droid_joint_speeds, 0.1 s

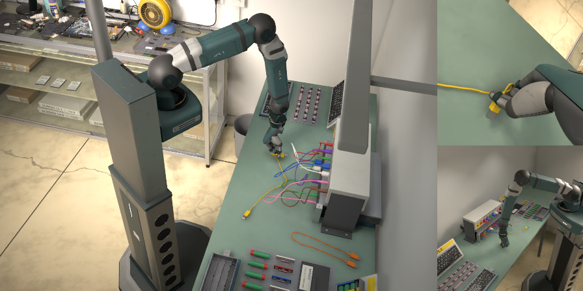R joints 20 67 101 12 -141, 472 -186 24, 30 -52 -80, -41 69 -60, 0, tips 45 49 117, 20 50 121, 5 40 64. Torso joints 838. Base. Camera -528 -981 1255, 46 56 -69, 77 -63 0

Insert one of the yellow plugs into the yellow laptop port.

[-0.01, 0.10, -0.12, -0.02, -0.34, 1.00, 0.000, 0.000, 0.000, 0.000, 0.000, 0.000, 0.000, 0.000, 0.000, 0.000, 0.000, 0.000, 0.00]
